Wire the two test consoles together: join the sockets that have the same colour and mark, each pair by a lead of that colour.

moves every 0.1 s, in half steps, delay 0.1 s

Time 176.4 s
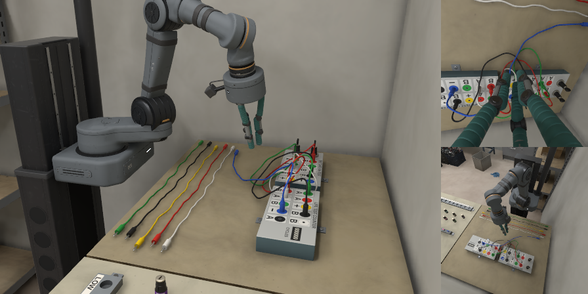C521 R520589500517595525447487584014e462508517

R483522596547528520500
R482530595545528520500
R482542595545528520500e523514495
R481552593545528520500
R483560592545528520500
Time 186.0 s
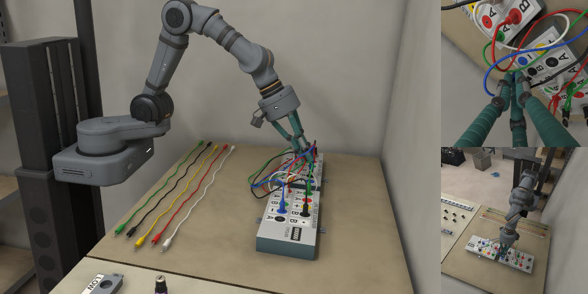C521 R558600497549586484418552523008e472511527

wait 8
R490510499
R482520497
R487524498
R500522500
R510512501500500500500
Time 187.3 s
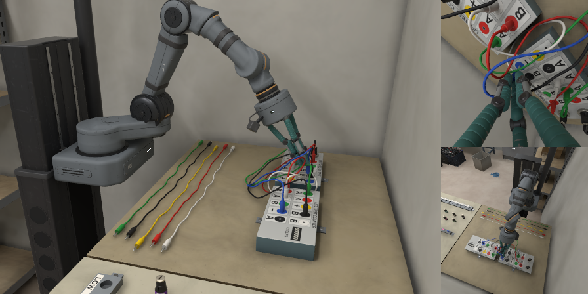C521 R555603496549585484418552523008e471511527

R514504501
R510504501
R505508501
R501508502
R498508501
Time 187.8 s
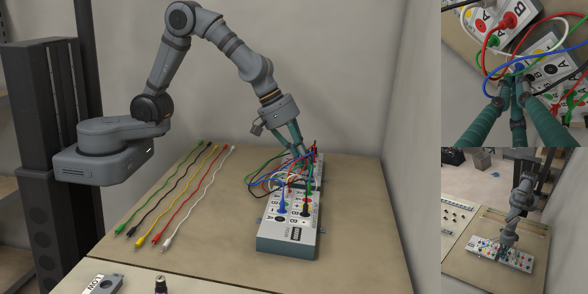C521 R558606496549585484418552523008e474512526

hold
hold
R500504500
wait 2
R500510500
R500516500
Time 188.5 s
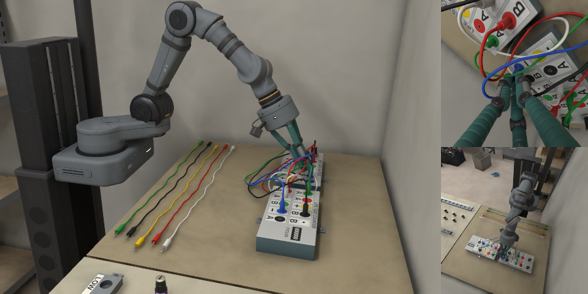C521 R557607496550585483418553523008e474512526

R500524500
R500526500
R500530500
R500530500e513512499
R500528500e513512499
